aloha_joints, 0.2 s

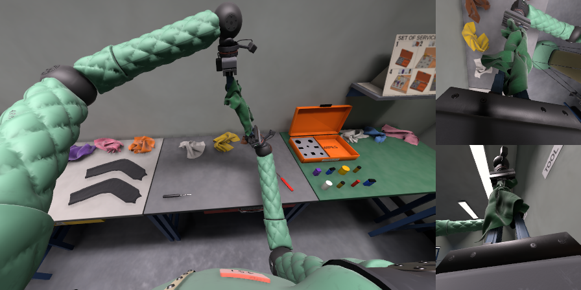R joints 9 3 4 105 144 -66 -83, 697 -186 1175, 12 57 81, 98 -21 0, 25. L joints 93 19 -75 100 97 -101 -13, 707 -105 1333, -2 -9 -100, -100 9 1, 18. Torso joints 819. Base. Head -5 44. Camera 146 -8 1582, 71 -6 -70, -9 -100 0
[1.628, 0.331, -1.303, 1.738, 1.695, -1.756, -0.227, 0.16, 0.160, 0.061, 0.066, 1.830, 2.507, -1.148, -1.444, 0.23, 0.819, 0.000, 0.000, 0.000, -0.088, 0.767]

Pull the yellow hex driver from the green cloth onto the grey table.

[1.628, 0.331, -1.302, 1.738, 1.695, -1.755, -0.227, 0.08, 0.163, 0.067, 0.055, 1.840, 2.511, -1.130, -1.446, 0.23, 0.819, 0.000, 0.000, 0.000, -0.088, 0.767]
